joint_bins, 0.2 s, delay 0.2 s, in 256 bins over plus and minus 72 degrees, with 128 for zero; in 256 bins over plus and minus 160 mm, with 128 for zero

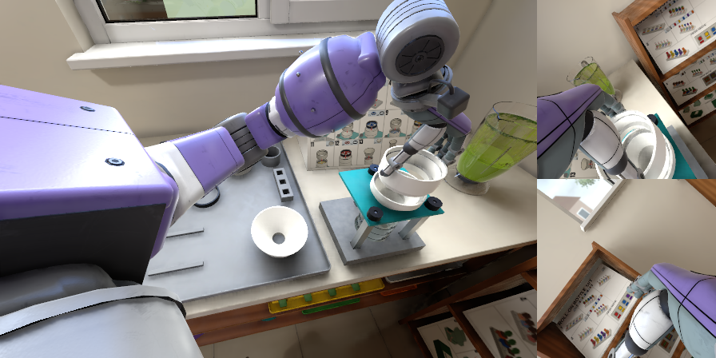R joints -38 16 4 130 67 41 43, 264 -315 94, 98 21 0, 21 -98 0, 96, tips 15 -12 123, 21 106 124, 4 106 125, -13 107 122. L joints 86 33 -35 114 55 -98 25, 528 103 242, 0 -1 -100, -88 47 0, 96, tips 15 11 123, 21 -100 125, 4 -101 125, -12 -98 121. Torso joints 399. Base. Head 50 46. Camera 149 61 499, 45 53 -72, 76 -65 0

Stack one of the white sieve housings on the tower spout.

128 128 128 127 128 128 128 255 128 128 128 128 128 128 128 128 128 128 128 128 133 127 121 123 130 125 129 217 128 128 128 128 128 128 128 128 128 128 128 128 129 128 128 128 128 128
